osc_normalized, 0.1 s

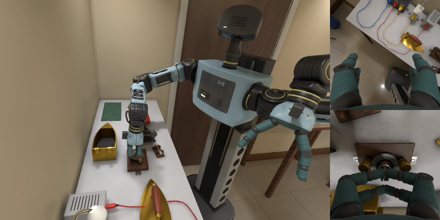R 485 -49 40, 7 -3 -100, 33 94 0, 0, tips 19 -7 107, 19 7 107, -19 4 106, -19 -4 106. L 315 376 318, 43 8 -90, 27 -96 4, 112, tips 19 66 131, 19 -66 131, -19 -66 131, -19 66 131. Base. Camera 720 496 583, -51 -73 -46, -84 53 10

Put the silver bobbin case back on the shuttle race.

[-0.001, 0.001, -0.017, 0.000, 0.000, 0.000, 1.00, 0.000, 0.000, 0.000, 0.000, 0.000, 0.000, 0.000, 0.000, 0.000, 0.000, 0.000, 0.000, 0.000, 0.000, 0.000, 0.000, 0.000, 0.000, -1.00, 0.000, 0.000, 0.000, 0.000, 0.000, 0.000, 0.000, 0.000, 0.000, 0.000, 0.000, 0.000, 0.000, 0.000, 0.000]
